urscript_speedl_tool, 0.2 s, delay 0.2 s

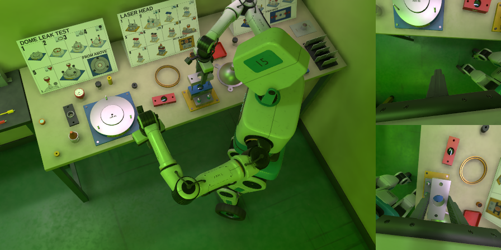R 136 1480 951, 0 100 0, -38 0 93, 50. L -93 1459 579, 0 100 0, 83 0 55, 0. Base. Camera 2506, 4 91 42, 100 -5 0

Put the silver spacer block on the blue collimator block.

speedl(in_tool([-0.003, 0.000, 0.035, 0.00, 0.00, 0.00]), a=5) # right
rq_move(182) # right
speedl(in_tool([0.000, 0.000, 0.000, 0.00, 0.00, 0.00]), a=5) # left
rq_move(255) # left
set_base([0.000, 0.000, 0.00])
